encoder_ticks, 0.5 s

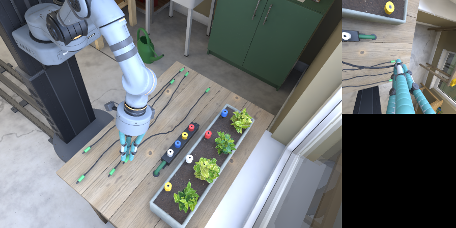R joints 5 4 38 104 -42 43 -43, 596 -170 178, 3 -32 -95, 73 -64 24, 14. Torso joints 838. Base. Camera 907 -414 973, -31 48 -82, 80 60 5
2107,2098,2480,3234,1570,2535,1556,14,838,0,0,2048

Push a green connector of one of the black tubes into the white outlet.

2247,2037,2454,3198,2161,2559,1108,0,838,0,0,2048
